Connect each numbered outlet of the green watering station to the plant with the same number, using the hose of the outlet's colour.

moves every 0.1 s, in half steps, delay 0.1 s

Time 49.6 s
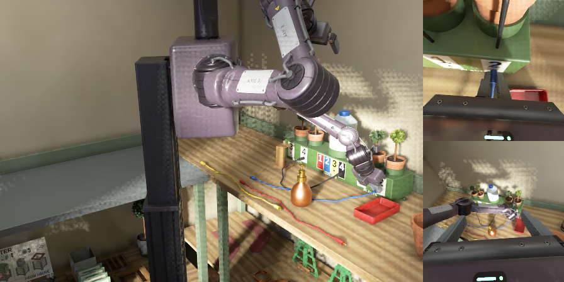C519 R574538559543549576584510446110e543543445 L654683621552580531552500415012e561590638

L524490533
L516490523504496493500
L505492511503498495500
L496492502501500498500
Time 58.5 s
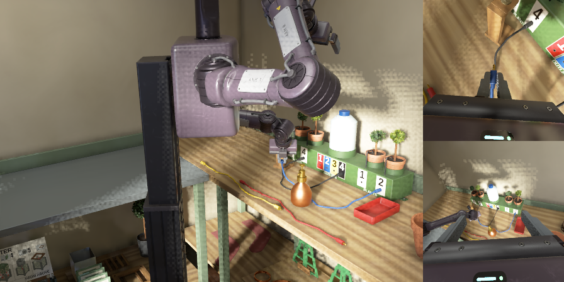C519 R575539560543550576584510446110e543543445 L571671675509583555599501483012e481608666

L560506500498538499500
L561506502499538497500
L561508502501538498500
L560510504500538500500e536482522
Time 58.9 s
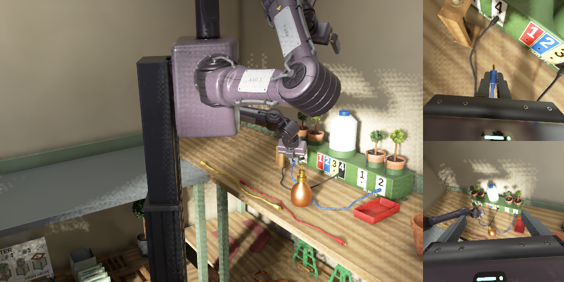C519 R575539560543550576584510446110e543543445 L585673675524583550590500456012e489604672

L557514505498538499500e533486515
L555516503498538499500
L556518506500538500500
L553520507500536500500
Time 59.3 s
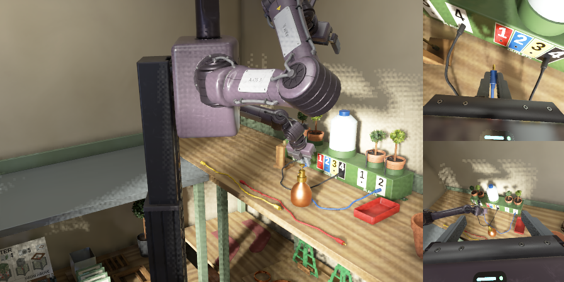C519 R575539560543550576584510446110e543543445 L598676676538583541574500432012e497600677

L548520508498534499500
L542520509498528499500
L533518508501518498500
L524514504
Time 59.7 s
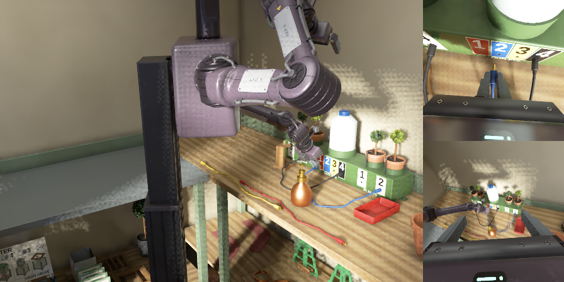C519 R575539560543550576584510446110e543543445 L610681678547583530554500416012e504598678

L511508502
hold
hold
L498496499
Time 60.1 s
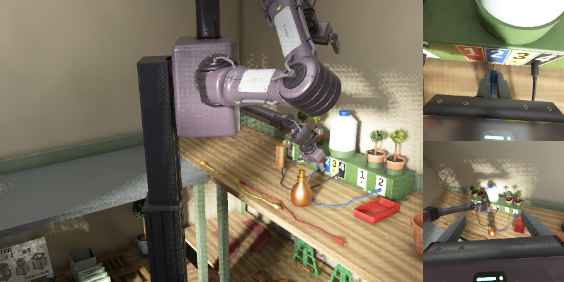C519 R575539560543550576584510446110e543543445 L613683679548583529552500414012e507600677

hold
L504498501
L509498501
L511496502
L509496504
